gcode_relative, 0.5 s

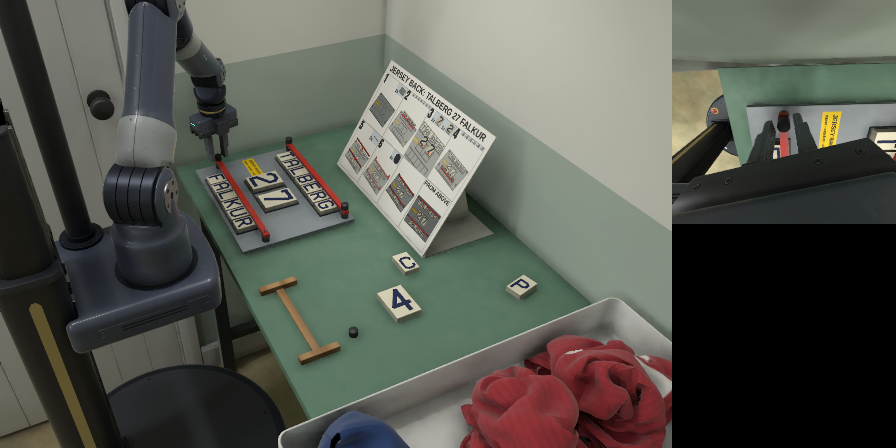R 310 360 53, 0 0 -100, 97 25 0, 28. Base. Camera -65 -1043 925, 36 71 -61, 89 -45 0

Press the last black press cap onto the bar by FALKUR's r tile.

G91 G1 X2.6 Y-30.1 Z23.8 A0.0 B0.0 C0.0 S36.1
